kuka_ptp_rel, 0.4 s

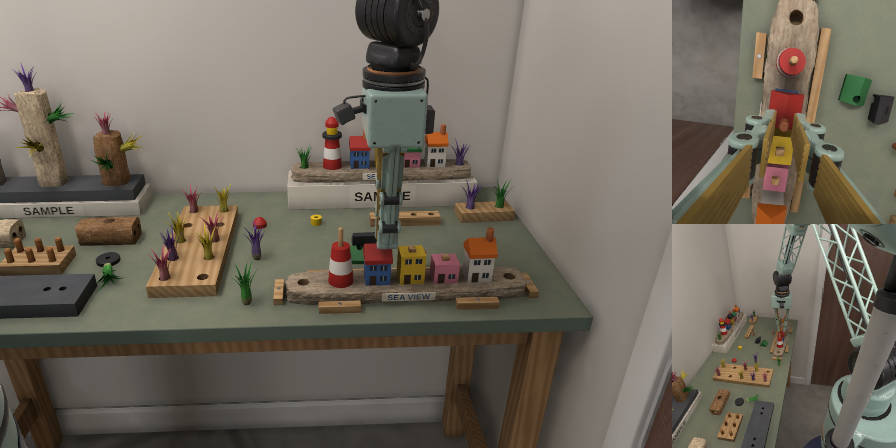R joints 10 37 116 1 26 -144, 700 -114 122, 0 1 -100, 73 68 1, 22. Torso joints 144. Base. Camera 55 -567 544, 67 58 -46, 66 -76 -1

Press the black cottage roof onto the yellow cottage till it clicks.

PTP_REL {A1 -0.12, A2 -1.89, A3 -1.90, A4 1.19, A5 4.77, A6 2.28}
GRIP(58.5)
